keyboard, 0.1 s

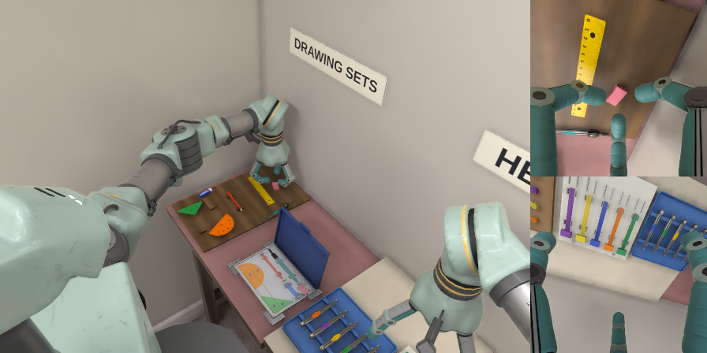R 241 610 302, 0 100 0, -41 0 91, 142, tips 0 -82 147, 71 41 147, -71 41 147. L 15 799 870, 4 100 3, 24 -4 97, 34, tips 0 28 134, 20 -12 132, -20 -12 132. Base. Camera 1505, -1 67 74, 100 2 0

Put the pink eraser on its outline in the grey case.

L> d1 s1 x12 thumb 0 -2 0
